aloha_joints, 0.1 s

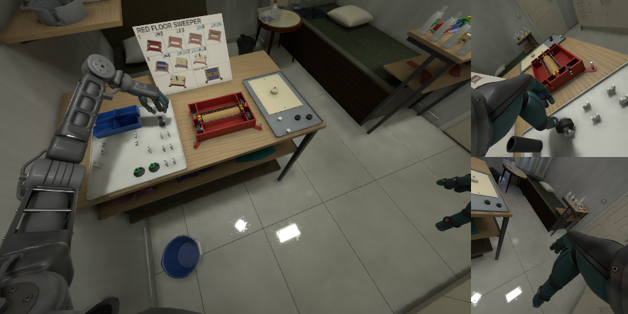R joints 107 92 -89 128 -108 83 -128, 450 -409 1077, -1 0 -100, 96 -29 -1, 96, tips 15 -12 123, 21 106 124, 4 106 125, -13 107 122. L joints 48 54 -22 63 86 -86 -60, 597 500 941, 1 1 -100, -61 79 0, 29, tips 15 -25 125, 24 -68 126, 6 -69 126, -10 -40 66. Torso joints 298. Base. Head 19 61. Camera 222 21 1444, 45 15 -88, 32 -95 0
[0.845, 0.941, -0.377, 1.098, 1.496, -1.507, -1.045, 0.30, 0.015, -0.025, 0.125, 0.024, -0.068, 0.126, 0.006, -0.069, 0.126, -0.010, -0.040, 0.066, 1.870, 1.603, -1.551, 2.228, -1.892, 1.440, -2.229, 1.00, 0.015, -0.012, 0.123, 0.021, 0.106, 0.124, 0.004, 0.106, 0.125, -0.013, 0.107, 0.122, 0.298, 0.000, 0.000, 0.000, 0.324, 1.071]

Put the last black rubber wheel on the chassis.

[0.813, 0.950, -0.365, 1.066, 1.503, -1.489, -1.077, 0.30, 0.015, -0.025, 0.125, 0.024, -0.068, 0.126, 0.006, -0.069, 0.126, -0.010, -0.040, 0.066, 1.870, 1.602, -1.551, 2.227, -1.892, 1.441, -2.230, 1.00, 0.015, -0.012, 0.123, 0.021, 0.106, 0.124, 0.004, 0.106, 0.125, -0.013, 0.107, 0.122, 0.298, 0.000, 0.000, 0.000, 0.324, 1.071]
